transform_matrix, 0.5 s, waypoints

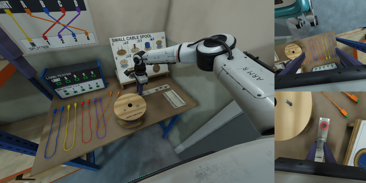R 584 -163 37, 0 1 -100, 99 11 0, 26. L 380 231 405, 0 0 -100, 0 100 0, 128. Base. Camera 147 -22 518, 67 -19 -72, -28 -96 0
right matrix: -0.109 0.994 -0.002 0.584 0.994 0.109 0.006 -0.163 0.006 -0.002 -1.000 0.037; gripper: 0.026
left matrix: -1.000 0.000 0.000 0.380 0.000 1.000 0.000 0.231 0.000 0.000 -1.000 0.405; gripper: 0.128
base: 0.000 0.000 0.000

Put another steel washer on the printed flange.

right matrix: -0.118 0.993 0.005 0.583 0.993 0.118 0.003 -0.164 0.003 0.006 -1.000 0.014
